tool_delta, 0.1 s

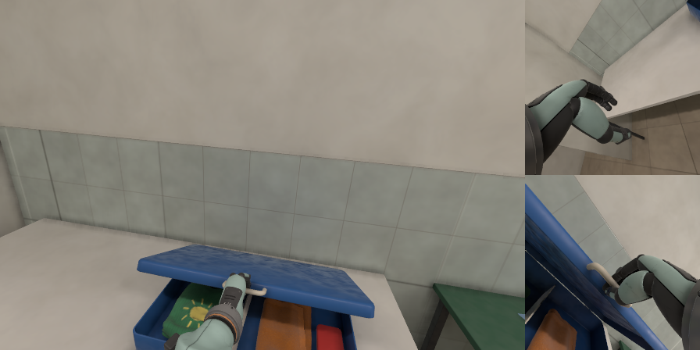R -18 408 404, 25 71 65, 15 -70 70, 0, tips 11 41 101, 17 43 104, 4 42 103. L -613 347 66, -9 98 15, 34 17 -93, 44, tips 12 -11 104, 18 -67 105, 3 -68 105. Base. Head -40 14. Camera 666, 2 31 95, 100 -6 0

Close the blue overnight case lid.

R501482504500500500500t504520488i499483491m500495497 L500500500500500500501t500500500i500500500m500500500 B500500500 E501500
